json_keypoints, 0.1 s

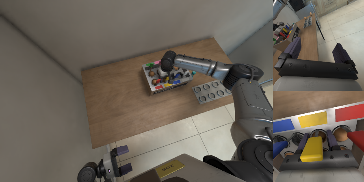R 455 -322 103, -24 2 -97, 7 100 0, 46. L 112 65 194, -8 -98 -18, -82 16 -54, 94. Base. Camera 211 -20 785, 32 -12 -94, -36 -93 0
{"right": {"points": [484.1, -324.2, 219.0, 452.7, -354.9, 102.6, 457.6, -289.0, 102.6]}, "left": {"points": [120.9, 182.4, 215.3, 64.7, 74.0, 163.1, 158.6, 55.4, 225.0]}, "base": [0.0, 0.0, 0.000]}

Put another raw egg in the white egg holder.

{"right": {"points": [484.4, -324.3, 251.5, 452.7, -360.9, 135.0, 458.4, -283.1, 135.1]}, "left": {"points": [120.9, 182.4, 215.4, 64.7, 73.9, 163.1, 158.6, 55.3, 225.1]}}
